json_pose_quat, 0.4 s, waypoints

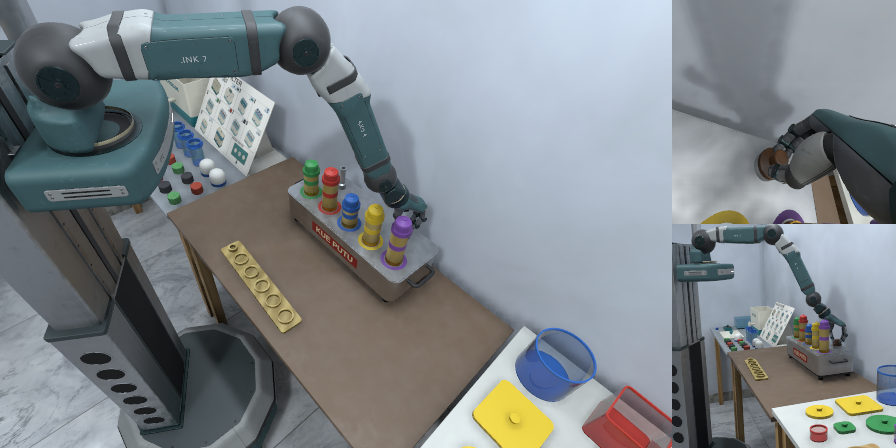R 695 74 162, 0 0 -100, 100 9 0, 15, tips 15 31 124, 24 61 125, 7 60 124. Camera 330 -589 900, 17 68 -72, 98 -18 6
{"arm": {"position": [0.695, 0.074, 0.162], "rotation": [0.002, 0.673, 0.739, 0.001], "gripper": 0.015, "thumb": [0.015, 0.031, 0.124], "index": [0.024, 0.061, 0.125], "middle": [0.007, 0.060, 0.124]}}

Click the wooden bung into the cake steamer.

{"arm": {"position": [0.693, 0.074, 0.145], "rotation": [0.001, 0.673, 0.740, 0.000], "gripper": 0.000, "thumb": [0.018, 0.053, 0.116], "index": [0.022, 0.050, 0.122], "middle": [0.006, 0.052, 0.121]}}
